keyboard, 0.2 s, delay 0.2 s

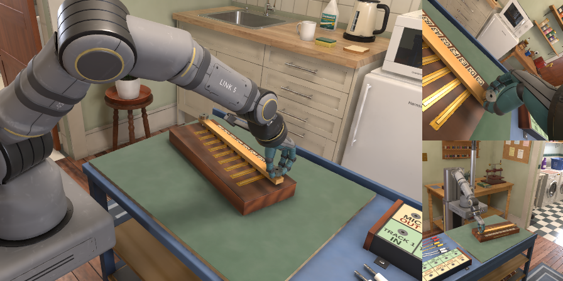R 168 452 668, -2 100 -2, 81 3 59, 18, tips 10 25 104, 19 56 105, 5 55 104. Base. Camera 540, 2 49 87, 100 -5 0

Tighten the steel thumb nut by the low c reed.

> d1 r1 e22 x15
